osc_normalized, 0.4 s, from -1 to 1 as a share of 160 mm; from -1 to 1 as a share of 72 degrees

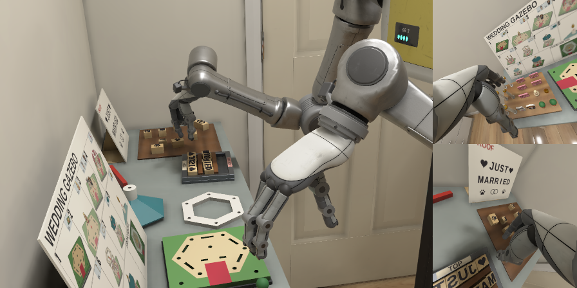R 433 -548 72, -3 11 -99, 25 -96 -12, 17, tips 15 27 134, 17 74 136, 7 47 80, -11 43 71. L 552 200 218, 0 0 -100, -100 0 0, 104, tips 9 10 133, 25 -112 135, 6 -113 135, -11 -113 131. Base. Camera 866 688 596, -36 -84 -39, -91 41 -5

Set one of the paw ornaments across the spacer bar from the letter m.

[-0.006, -0.395, -0.043, -0.069, -0.007, -0.290, 0.68, 0.000, 0.000, 0.000, 0.000, 0.000, 0.000, 0.000, 0.000, 0.000, 0.000, 0.000, 0.000, 0.000, 0.000, 0.000, 0.000, 0.000, 0.000, -1.00, 0.000, 0.000, 0.000, 0.000, 0.000, 0.000, 0.000, 0.000, 0.000, 0.000, 0.000, 0.000, 0.000, 0.000, 0.000]
